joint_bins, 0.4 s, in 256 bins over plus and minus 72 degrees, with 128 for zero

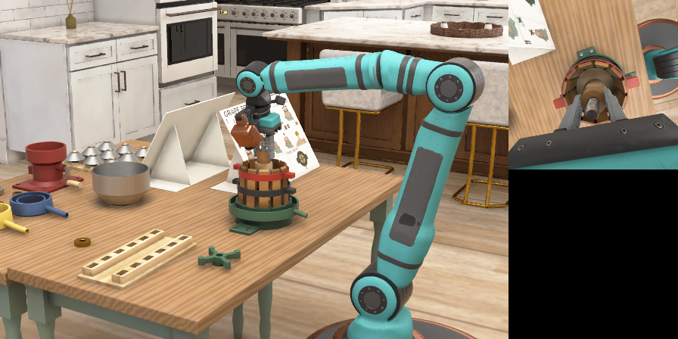R joints 7 -20 118 -12 83 -82, 436 -91 201, -5 -21 -98, -97 23 0, 39. Camera -358 1987 798, 35 -89 -28, -93 -37 0

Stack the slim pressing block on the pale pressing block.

128 128 128 128 128 128 124
